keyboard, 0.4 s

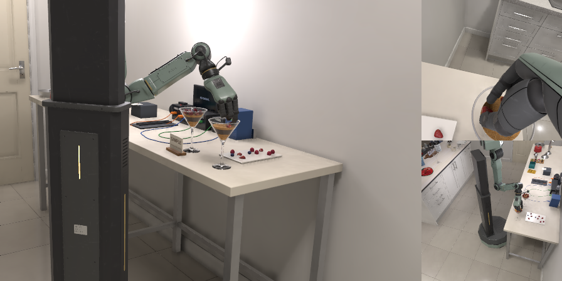R 90 291 1624, 23 94 26, 41 15 -90, 8, tips 19 37 149, 21 76 150, 8 53 89, -13 48 79. Base. Camera 478, 1 23 97, 100 -5 0

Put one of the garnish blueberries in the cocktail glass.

> d5 r27 w3 q1 thumb 0 -1 0 index -1 1 0
